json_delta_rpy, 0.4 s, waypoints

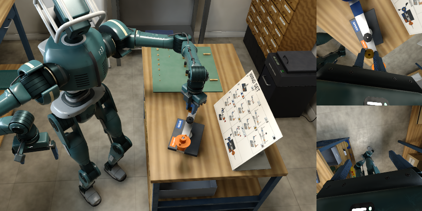R 258 -386 265, 0 -1 -100, -62 -78 1, 110. L 524 208 246, 0 0 -100, 98 -20 0, 25. Base. Camera 931 -548 1182, -42 53 -74, 76 65 4

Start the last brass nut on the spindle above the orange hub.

{"right": {"position": {"x": -0.1, "y": 0.0, "z": -0.2}}, "left": {"position": {"x": 42.7, "y": -84.4, "z": -3.0}, "rotation": {"roll": -0.3, "pitch": 0.0, "yaw": 16.9}, "grip": 0.00}, "base": {"forward": -0.1, "left": 0.1, "turn_left": 0.0}}
